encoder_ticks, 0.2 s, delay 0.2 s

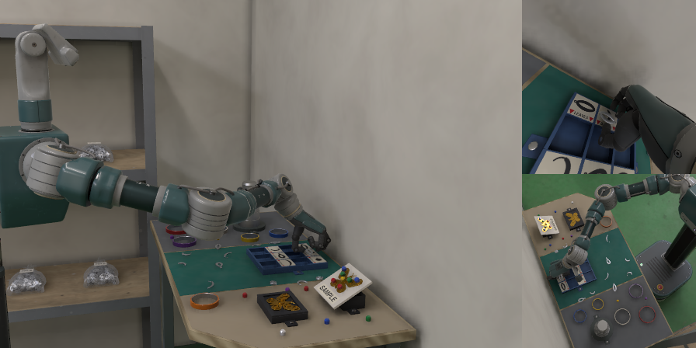R joints 72 31 -75 67 42 -68 61, 733 -187 15, 0 0 -100, 94 -35 0, 17, tips 17 24 107, 17 70 107, 6 43 74, -10 40 66, -21 39 60. Torso joints 661. Base. Camera -127 -1411 573, 48 85 -22, 87 -49 1
2867,2400,1196,2805,2522,1272,2737,17,17,24,107,17,70,107,6,43,74,-10,40,66,-21,39,60,661,0,0,2048

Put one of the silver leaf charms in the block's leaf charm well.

2865,2399,1196,2803,2519,1275,2739,13,17,28,106,17,66,107,6,44,74,-10,40,65,-21,39,59,661,0,0,2048
